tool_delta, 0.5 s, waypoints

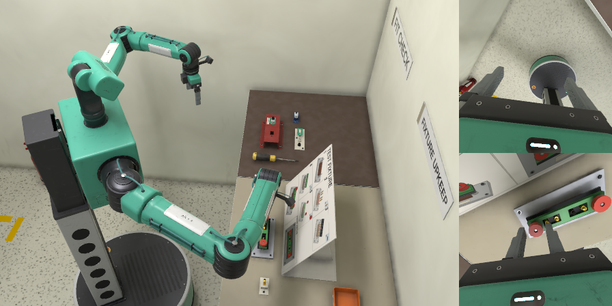R 115 1371 1015, -1 100 0, -35 -1 -94, 35. L -178 1209 1554, 0 100 0, 39 0 -92, 110. Base. Camera 1437, -1 71 70, 100 2 0

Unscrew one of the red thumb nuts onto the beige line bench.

R500500500500500640500 L500500500500500500500 B500500500
